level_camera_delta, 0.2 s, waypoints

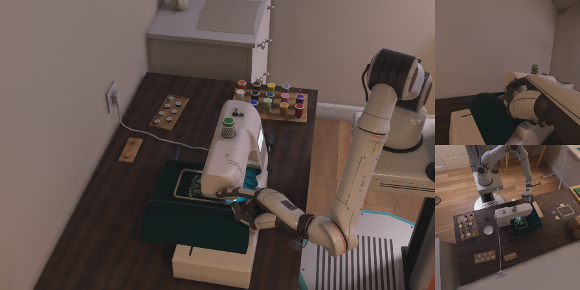R 49 1189 1048, -71 69 14, -36 -52 78, 0, tips 47 111 134, 43 157 172, 8 57 91, -14 54 83, -31 53 78. Base. Camera 2060, 0 65 76, 100 0 0

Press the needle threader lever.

R500510502499500500500t500500500i498499500m500500500r500500500l500499500 B500500500
